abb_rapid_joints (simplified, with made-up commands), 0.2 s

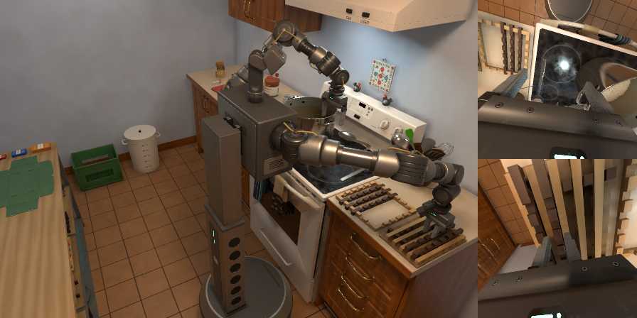R joints 96 57 -123 65 -65 14 102, 520 -596 990, 0 0 -100, 2 100 0, 27. L joints 142 -8 -125 96 -40 47 -160, 457 -30 1272, 0 0 -100, 0 100 0, 110. Torso joints 867. Base. Camera -607 -1103 2000, 39 74 -55, 88 -47 -1
T_ROB_R: MoveAbsJ [95.9,56.9,-123.0,65.2,-65.3,14.3,101.9], v10, fine, tool0;
T_ROB_R: g_MoveTo 26.8;
T_ROB_L: MoveAbsJ [142.0,-8.4,-124.9,96.3,-39.7,46.6,-160.1], v10, fine, tool0;
T_ROB_L: g_MoveTo 110.0;
Set_torso [867.1];
Set_base [0.0,0.0,0.0];

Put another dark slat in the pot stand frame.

T_ROB_R: MoveAbsJ [95.1,56.5,-122.9,64.6,-64.7,14.4,101.9], v30, fine, tool0;
T_ROB_L: MoveAbsJ [142.0,-8.4,-125.0,96.3,-39.6,46.6,-160.1], v10, fine, tool0;
